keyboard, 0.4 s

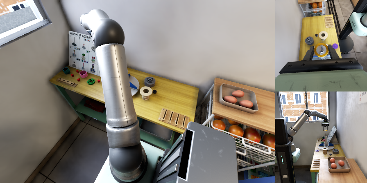R -111 423 619, 65 71 -29, -40 0 -91, 49. Camera 712, 0 77 63, 100 0 0

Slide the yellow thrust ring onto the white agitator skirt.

> d3 f63 x5
